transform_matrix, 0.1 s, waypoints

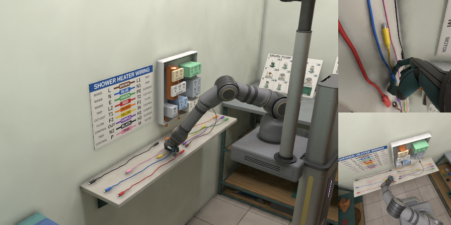R 503 173 4, 1 -59 -81, 100 0 2, 0, tips 14 29 89, 20 47 91, 5 37 54. Base. Camera -471 1410 835, 59 -72 -37, -77 -63 1
matrix: 0.010 1.000 0.013 0.503 0.810 0.000 -0.586 0.173 -0.586 0.017 -0.810 0.004; gripper: 0.000; thumb: 0.014 0.029 0.089; index: 0.020 0.047 0.091; middle: 0.005 0.037 0.054
base: 0.000 0.000 0.000

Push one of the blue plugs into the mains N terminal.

matrix: -0.001 1.000 0.008 0.505 0.809 0.006 -0.588 0.154 -0.588 0.005 -0.809 0.027; gripper: 0.001; thumb: 0.016 0.040 0.085; index: 0.017 0.038 0.085; middle: 0.005 0.038 0.052
base: 0.001 -0.001 0.000
